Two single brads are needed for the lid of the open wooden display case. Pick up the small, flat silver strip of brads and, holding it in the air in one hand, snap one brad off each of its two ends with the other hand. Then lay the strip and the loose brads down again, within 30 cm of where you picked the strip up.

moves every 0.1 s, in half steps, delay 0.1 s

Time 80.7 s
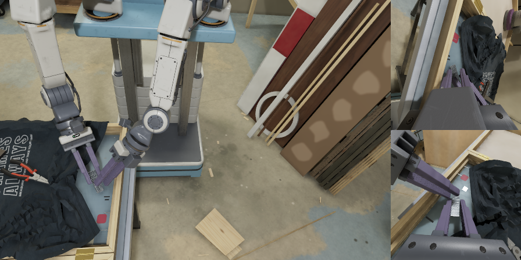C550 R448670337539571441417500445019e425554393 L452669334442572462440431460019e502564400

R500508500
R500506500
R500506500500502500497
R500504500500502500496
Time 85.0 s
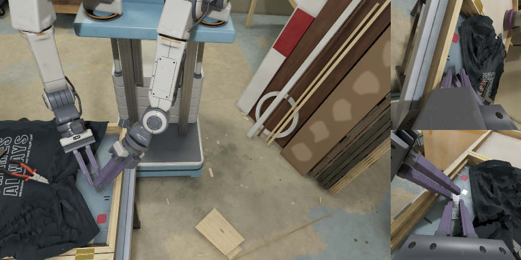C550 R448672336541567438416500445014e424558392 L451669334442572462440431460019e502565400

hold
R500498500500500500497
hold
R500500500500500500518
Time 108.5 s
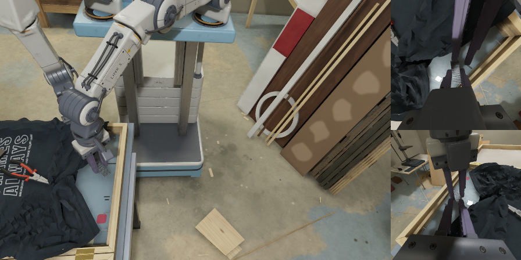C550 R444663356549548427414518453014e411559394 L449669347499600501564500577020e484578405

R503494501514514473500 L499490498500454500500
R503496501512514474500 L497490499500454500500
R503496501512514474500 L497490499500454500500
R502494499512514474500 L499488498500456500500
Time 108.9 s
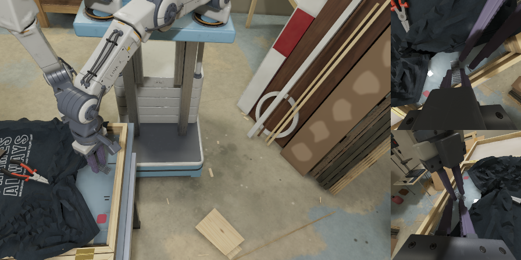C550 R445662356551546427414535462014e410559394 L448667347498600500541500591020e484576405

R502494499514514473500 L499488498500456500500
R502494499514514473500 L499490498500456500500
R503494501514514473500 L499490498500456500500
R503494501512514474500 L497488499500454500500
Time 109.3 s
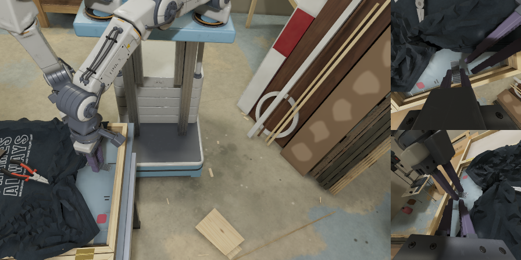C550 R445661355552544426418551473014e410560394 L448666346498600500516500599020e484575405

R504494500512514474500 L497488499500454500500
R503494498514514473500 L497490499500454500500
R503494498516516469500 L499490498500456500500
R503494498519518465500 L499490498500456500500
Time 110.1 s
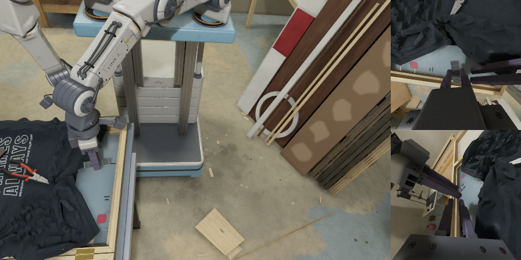C550 R446659355552538423441581501014e410562393 L447662346498600499463500593020e484573406

R503494498515516467500 L497490499500462500500
R502494496514514473500 L497492499500472500500
R503496498511512477500 L500496500500484500500
R503496498511512479500 L500498500
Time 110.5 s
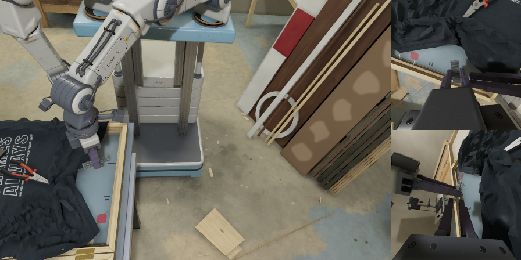C550 R447658355551536422458590513014e410563393 L447661346499600499445500583020e484573406

R503498498508510483500
R502498496508508486500
R502500496505506490500
R502500496504504491500
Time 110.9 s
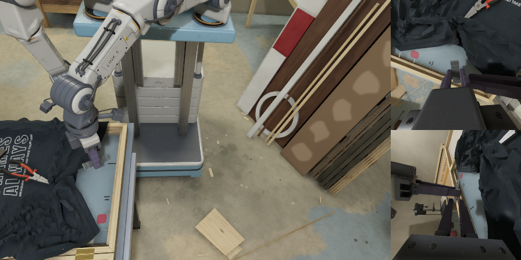C550 R447657354550534421468593520014e411563392 L447660346499600499443500582020e484573406

R504500495
R505502492
R505502492
R503504493
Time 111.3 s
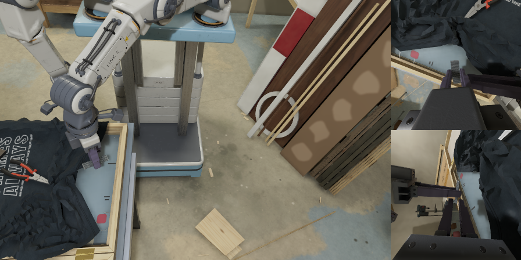C550 R448658353551534421471593521014e412564392 L447660346499600499443500582020e484573406

R502502496
hold
hold
hold
R502500496
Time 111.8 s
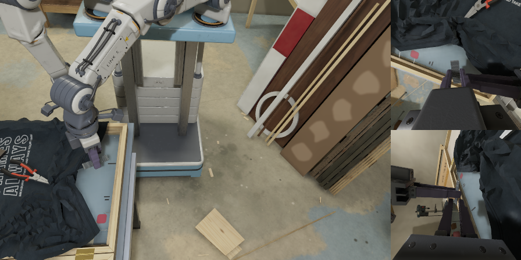C550 R448658353551534421471593521014e413564391 L447660346499600499443500582020e484573406

R505502492
R507504489
R510506487
R511508484
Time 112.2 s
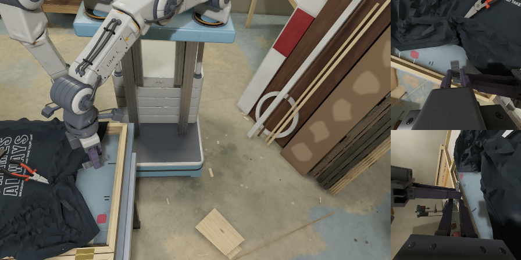C550 R449658351551534421471593521014e414564391 L447660346499600499443500582020e484573406

R511508484
R509506485
R507504489
R505502492
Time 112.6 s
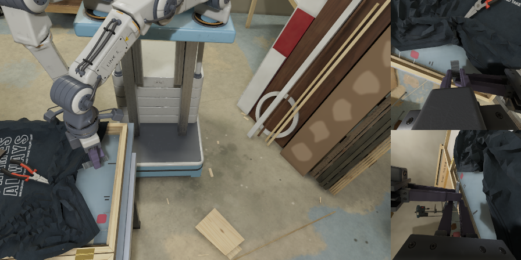C550 R451660349551534421471593521014e417565390 L447660346499600499443500582020e484573406

hold
hold
hold
R500500500500500500486
hold
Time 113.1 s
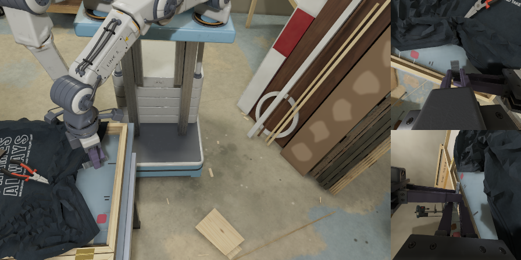C550 R451660348551534421471593521014e417566390 L447660346499600499443500582020e484573406

hold
L500500500500500500497
L500500500500500500490
L500500500500500500490
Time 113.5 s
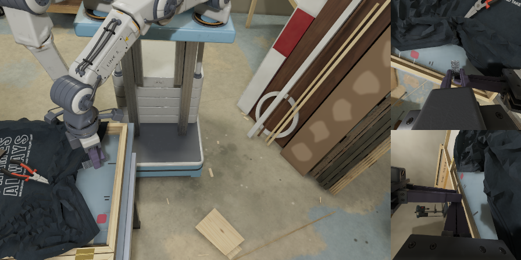C550 R451660348551534421471593521000e417566390 L447660346499600499443500582019e484573406

hold
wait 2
L500500500500500500510
L500500500500500500508
hold
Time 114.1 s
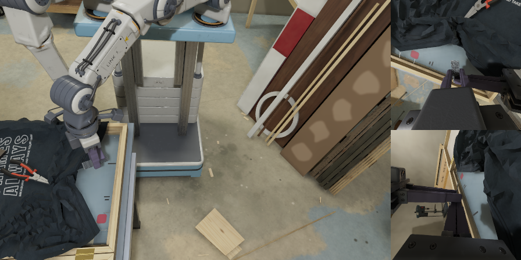C550 R451660348551534421471593521000e417566390 L447661346499600499443500582028e484573406

L500492500
L500484500
L500472500
L500464500
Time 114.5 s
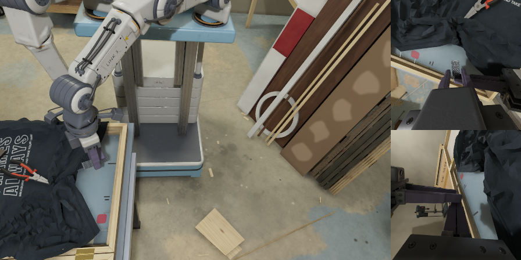C550 R451660348551534421471593521000e417566390 L447660346499600499443500582026e484572406

L500462500
L500466500500498500483
R496500498499498503500 L501476502500470500500
R492500495497496507500 L500488500501428502500
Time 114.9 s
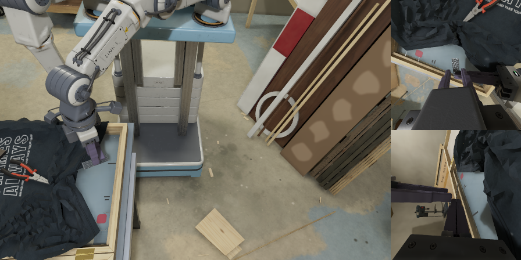C550 R451660348551534421471593521000e417566390 L447654346499600499443500582026e484569407

R488498491493494511500 L500494500501394502500
R483496487489490516500 L500498500501376502500
R478496483486490520500 L500498500503370501500
R475496482486488523500 L500500500503368501500
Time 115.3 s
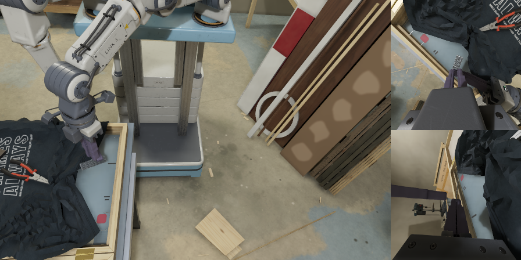C550 R450660347551534421465592517000e416565390 L447652346499600498410499544007e485568407

R475498482484488524500 L500500500501368502500
R474496481484486524500 L501500502501370502500
R474496481484486524500 L500500500501370502500
R475496482486488523500 L500500500501370502500
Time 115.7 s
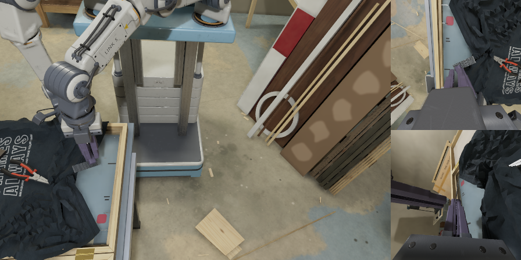C550 R445659343552534422452588506000e412564392 L447652346499600499405498469007e485568407

R479498485488490519500 L501500502500400504500
R484498489489492516500 L505500504496440509500
R490498492482486528500 L509500506492476517500
R495498496469480545500 L514502508486494523500
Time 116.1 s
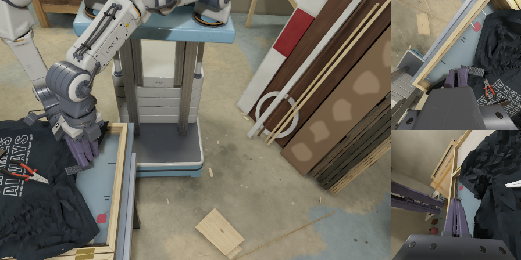C550 R442659340553534423442581496000e409564393 L447652346497600498440496420007e485566407

R499498498454470566500 L518500510482500528500
R500500500445464578500 L520500514480500529500
R500500500438462587500 L520500514480500529500
R500500500438460590500 L517500513481500526500
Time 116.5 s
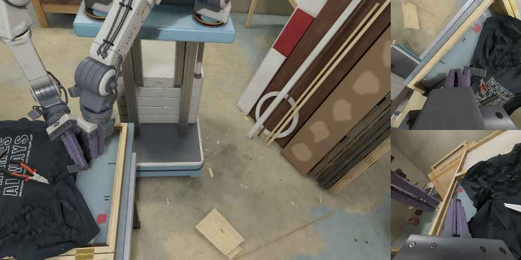C550 R441659340554534423422554469000e408564393 L450652347483598488444480419007e491552410

R500500500437460593500 L515500509482500525500
R500500500437460593500 L511500507482500525500
R500500500440462586500 L509502504482500525500
R500500500445464578500 L508504502484500524500
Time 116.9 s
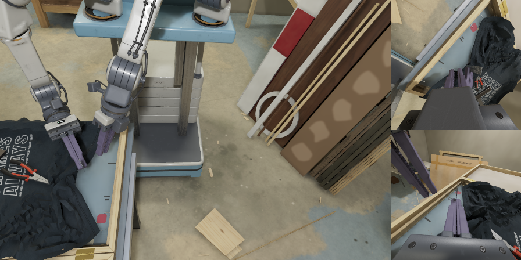C550 R441659340554534423420493441000e408564393 L452652349468592478449463422007e496544413

R500500500451468573500 L507504503485500521500
R500500500453470569500 L506504501485500521500
R501500502453470569500 L504504502483500522500
R501498502450468571500 L503504501482500525500
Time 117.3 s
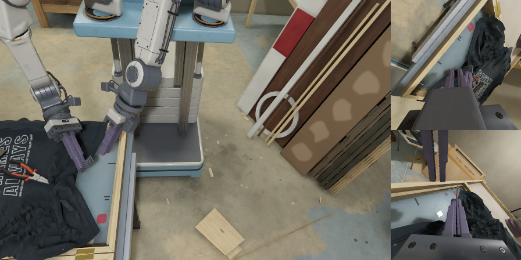C550 R441659340554534423447443438000e408564393 L453653350456585470455450426007e499543412

R500498500447466577500 L502504499480500529500
R500500500444464581500 L500506496477500531500
R500500500449468574500 L500506493474498535500
R500500500460474557500 L499506491471498537500
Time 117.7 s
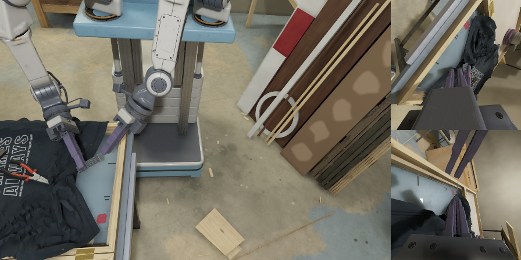C550 R441659340554534423491412454000e408564393 L453654351443573462464436432007e502545410

R500500500476484534500 L499508491471498537500
R500500500489492516500 L499508494471500537500
L497508495474500535500
L496506498476500534500
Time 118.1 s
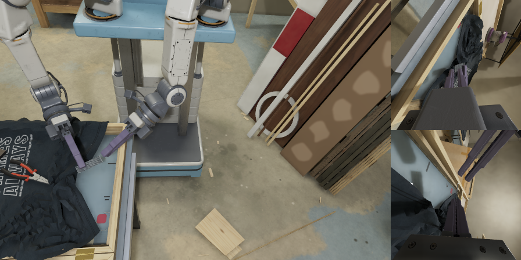C550 R441659340554534423519406472000e408564393 L453656349430552451480420444007e505553404

L496506498478500532500
L496506498478500532500
L496506498478500532500
L497506499478500532500
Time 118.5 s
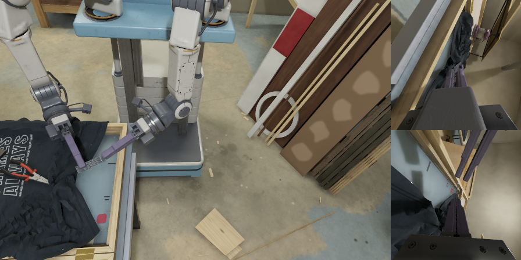C550 R441659340554534423520406472000e408564393 L453657349422531445496410456007e506566398

L499506498479500531500
L500506500480500529500
L500504500483500522500
L500502500489500516500
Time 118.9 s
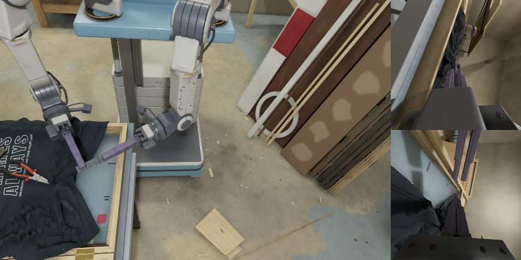C550 R441659340554534423519406472000e408564393 L452658348418509443513406467007e507580395

hold
hold
hold
L496502498
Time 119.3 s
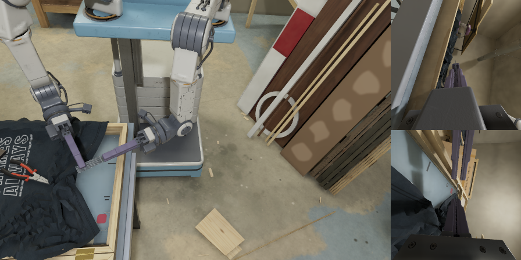C550 R441659340554534423519406472000e408564393 L452658348418500443519406472007e507586395

L494502494
L491502494
L493502493
L494500494
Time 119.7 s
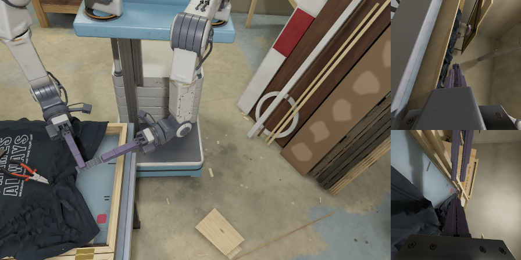C550 R441659340554534423519406472000e408564393 L451659348418500443519406472007e506586395

hold
hold
L500500500
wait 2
L500500500500500500497
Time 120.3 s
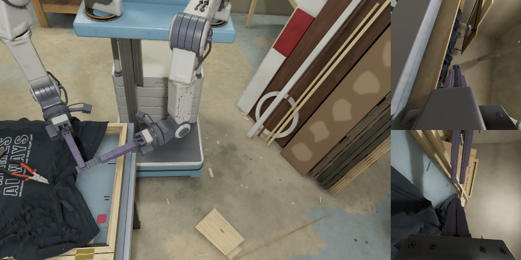C550 R441659340554534423519406472000e408564393 L451659347418500443519406472007e506586395

hold
hold
hold
hold
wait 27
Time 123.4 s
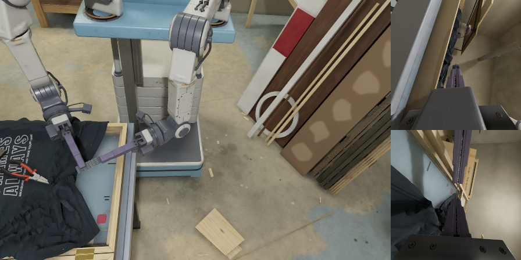C550 R441659340554534423520406472000e408564393 L451659347418500443520406472001e506586395

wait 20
L500500500502502496500
L500500500506504491500
L500500500511508484500
L500500500516510476500
L498500501518512472500
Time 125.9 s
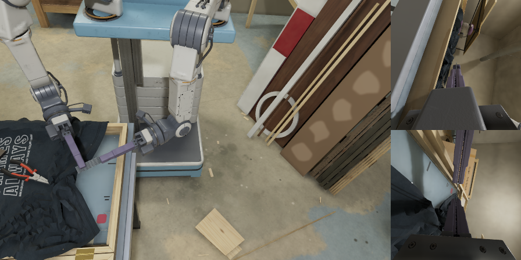C550 R441659340554534423520406472000e408564393 L451659347417505445515406469001e507583395

L498500501522514470497
L498502501522514470500
L501502502520512471500
L501500502516510476500
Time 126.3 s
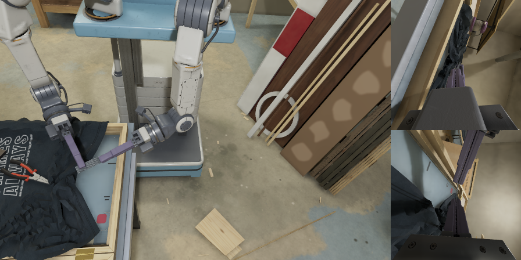C550 R441659340554534423519406472000e408564393 L450659347416526453497410457001e509572396

L500500500512508481500
hold
hold
hold
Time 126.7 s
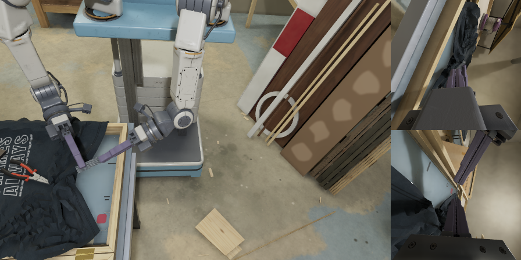C550 R441659340554534423519406472000e408564393 L451659347417539459484414451001e509565398

hold
L498500501495496508500
L498500501489492516500
L501500502484490524500
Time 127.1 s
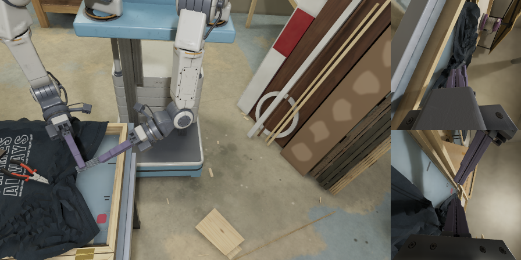C550 R441659340554534423520406472000e408564393 L451659347417537458486414452001e509566398

L503500501484490524500
L503500501487492517500
L504500502491494512500
L505498504
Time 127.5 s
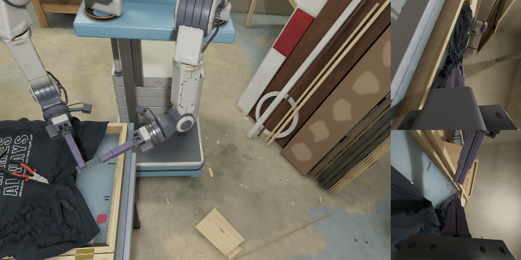C550 R441659340554534423520406472000e408564393 L451659347416522451500409459000e508573396

L508498505498500504500
L509498506
L509498506
L510498505
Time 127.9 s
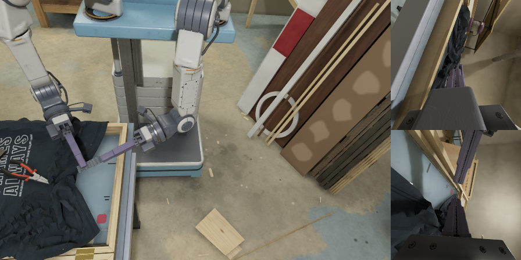C550 R442659340555534424519406472000e408564393 L451659348416519450502408461000e509575396

hold
hold
L508500505
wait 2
L504502502502500496500
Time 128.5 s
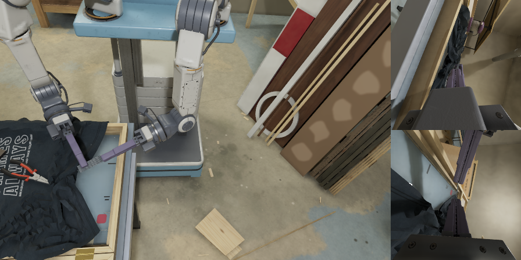C550 R442659341555534424519406472000e408564393 L452658348416519450502408461000e509575396

L503502501505502492500
L500502500510506487500
L499502498515508482500
L497502499518512475500
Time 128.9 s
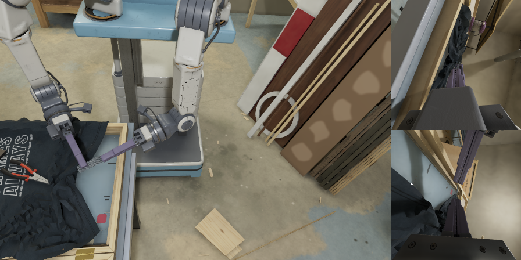C550 R442659341555534424519406472000e408564393 L451659348416523451499409459000e509573396

L498502501522514470500
L498500501522514468500
L501500502522514468500
L501500502522514468500
